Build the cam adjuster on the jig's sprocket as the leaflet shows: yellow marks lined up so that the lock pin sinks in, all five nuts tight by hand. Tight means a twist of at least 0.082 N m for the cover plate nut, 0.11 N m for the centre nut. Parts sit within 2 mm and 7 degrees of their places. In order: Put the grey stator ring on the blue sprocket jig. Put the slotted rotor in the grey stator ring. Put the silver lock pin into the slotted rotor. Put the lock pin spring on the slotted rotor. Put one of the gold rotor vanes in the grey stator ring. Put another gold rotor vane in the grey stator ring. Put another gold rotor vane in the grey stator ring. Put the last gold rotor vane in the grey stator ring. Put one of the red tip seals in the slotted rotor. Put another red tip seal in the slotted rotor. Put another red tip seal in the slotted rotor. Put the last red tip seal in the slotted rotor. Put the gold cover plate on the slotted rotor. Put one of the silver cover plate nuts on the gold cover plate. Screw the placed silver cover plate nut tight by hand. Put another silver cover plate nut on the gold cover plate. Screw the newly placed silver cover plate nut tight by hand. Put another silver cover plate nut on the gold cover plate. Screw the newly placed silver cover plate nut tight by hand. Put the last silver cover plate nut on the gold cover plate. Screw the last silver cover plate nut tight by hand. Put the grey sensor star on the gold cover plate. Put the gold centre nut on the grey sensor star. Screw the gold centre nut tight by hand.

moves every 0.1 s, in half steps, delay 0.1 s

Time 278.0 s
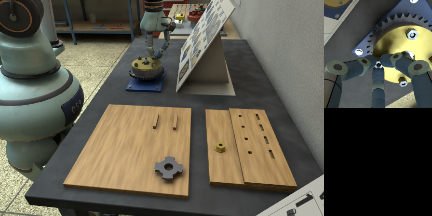C534 R494573447500600500401501485006t500489646i511506646m491506646e442444426

hold
R500502500500550500500
R500502500500600500500
R500502500498620500500
R500502500498620500500
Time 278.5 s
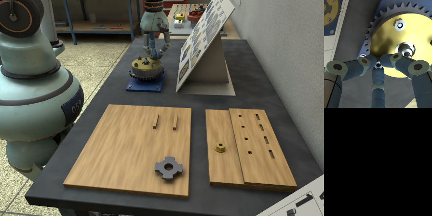C534 R494573447500600500409500540006t500489646i511506646m491506646e442444426

R500502500500622500500
R500502500500620500500
R500502500498622500500
R500502500498622500500
R500502500500622500500
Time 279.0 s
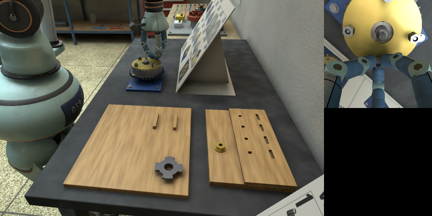C534 R495573447500600500486500599006t500489646i511505646m491506646e442444427

R500502500500622500500
R500502500498620500500
R500502502498624500500
R500502502500620500500
R500502502500622500500t500511494i487495493m512492493
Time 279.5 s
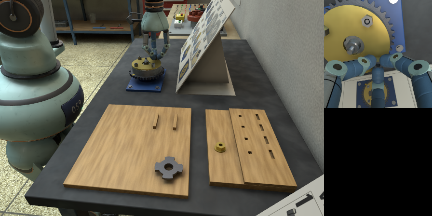C534 R494573447500600500582500557006t500489646i511505646m491505646e443444427

R500502502500624500500
R500502502498622499500
R500502502498622499500
R500502502500620500500
R502502500500620500500i489493493
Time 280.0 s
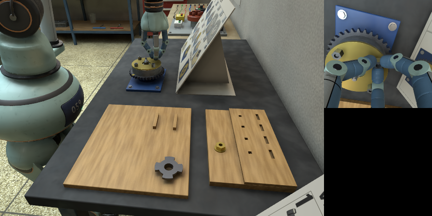C534 R494573447500600500587500450006t500489646i510506646m490505646e443444427

R502502500498622500500
R502502501498622499500
R502502500500624498500
R500502500500620498500
R502502500498622500500t500508496i491495495m510494494
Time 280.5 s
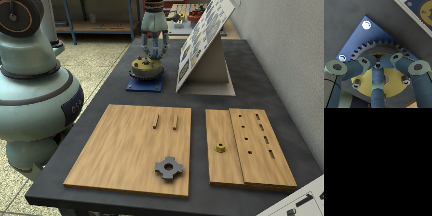C534 R494573447500600500493500400006t500489646i510506645m490505646e443444426

R502502500498620500500t500503499i497498499m503498499
R502500500500606500500t500499500i501501500m499500500
R502498501500522500500t500497500i503502500m497501500
R502498501500436500500t500496500i503502500m497501500
R502498501500392500500i502501500
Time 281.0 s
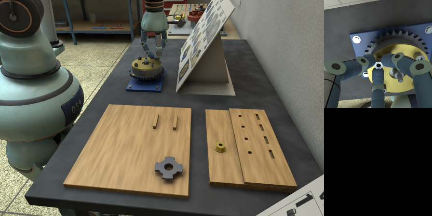C534 R495573447500600500436500423012t500487646i512507646m488507647e443444426

R500498500502384500500t500498500
R500500500502380500500i499500500
R500500500502380500500m500501499
R500500500500382500500
R500500500500382500500
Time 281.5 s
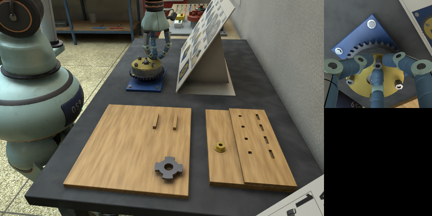C534 R495572448500600500538500407015t500484646i513508646m486508647e442444426

R500500500500384502500
R500500500500380502500
R500500500502384501500t500499500i501500500m499500500
R500500500502384500500i502500500
R500500500502384500500t500499500
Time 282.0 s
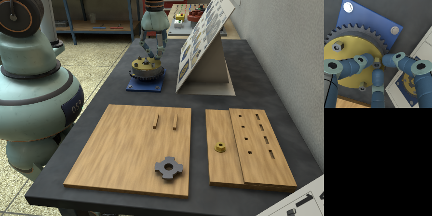C534 R495572448500600500600500491016t500484646i513508646m485508646e443444427

R500500500500382500500
R500500500500384500500m500501500
R500500500500380502500t500499500
R500500500500382502500i501501500
R500500500502384500500
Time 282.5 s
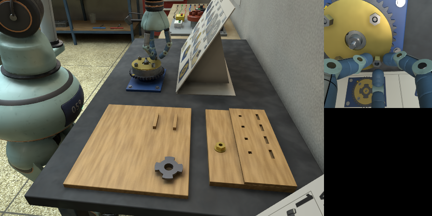C534 R495572448500600500553500585018t500483646i515508646m485509646e442444427

R500500500502386500500
R500500500500384500500
R500500500500382500500
R498500500500380500500
R498502499500382500500
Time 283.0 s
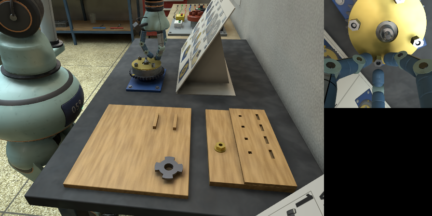C534 R495572448500600500450500586019t500482646i516509646m485509646e442444427

R498504499502388501500t500504500i497498500m504497500
R500504498502416501500
R500502500500448500500t500504500
R500500500500476500500t500504500i497498500m504498500
R500500500500492500500t500504500i497498500m504498500
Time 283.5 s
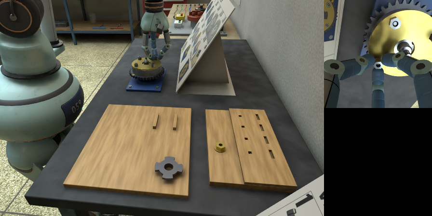C534 R494573447500600500404500528011t500486646i513507646m489507646e443444427

Rt500499500i496498500m504498500
Rt500502499i498499499m503498498
R500500500500508500500t500506497i493496496m508495495
R500500500500550500500t500511495i488493493m513493492
R500500500498596500500i487493492m514492491
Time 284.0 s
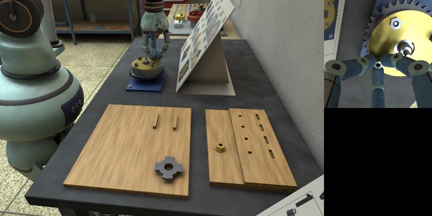C534 R494573447500600500405500533008t500488646i511506646m490506647e443444427

R500498500498618499500
R500498500498620499500m513492492
R500498500500620500500i488494493m512492492
R500500500500622500500
R500500500498620500500
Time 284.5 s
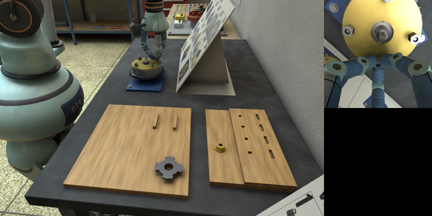C534 R495573447500600500483500599007t500488646i511506646m491505646e443444427

R500498500498622500500
R500498500500622498500
R498498500500622498500
R498498500500622500500
R500500502500622500500
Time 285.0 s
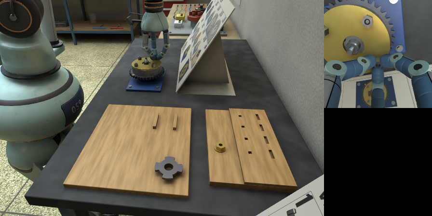C534 R494573447500600500583500556007t500488646i510506646m490505646e443444427

R500500502498618500500
R500498502498622500500
R500498502500620500500
R500498502500622498500
R500498502498622499500
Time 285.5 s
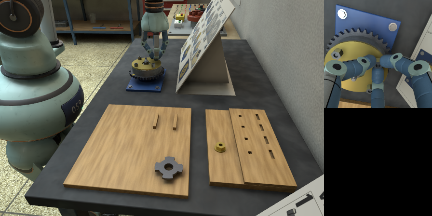C534 R494573447500600500587500451007t500488646i510506646m490505646e443444427

R500498502498620500500
R502498500500620500500
R502498500500620498500
R500498502498620499500
R500498502498622499500t500507496i492495495m510494494
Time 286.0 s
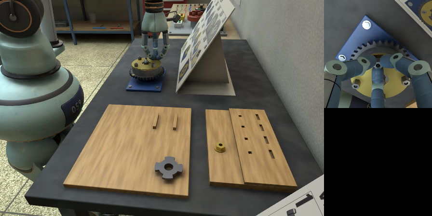C534 R494573447500600500494500400007t500489646i510506646m490505646e443444427

R502498500500622498500t500502499i497498498m503498498
R502498500500604500500t500499500i501500500m499500500
R502496501500522500500t500497500i502501500m497501500
R502494501500434500500t500496500i503502500m497501500
R500496502500392500500
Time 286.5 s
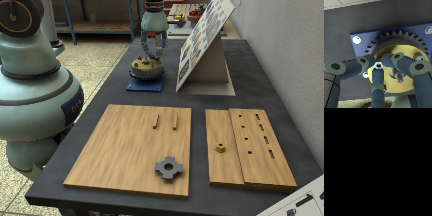C534 R495573447500600500436500423012t500487646i512507646m487507647e443444426

R500500500500384500500i501501500
R500500500502382501500t500499500
R500500500502384501500
R500500500502382500500m500500499
R500500500500380500500
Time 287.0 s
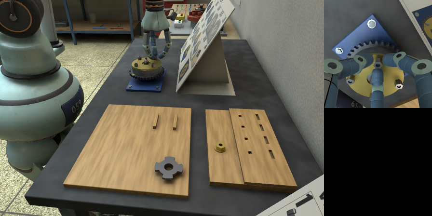C534 R495572448500600500537500407016t500484646i514508646m486507647e442444426

R500500500500382500500
R500500500500382502500
R500500500502382501500m499501500
R500500500502380500500t500499500i501500500
R500500500502382500500
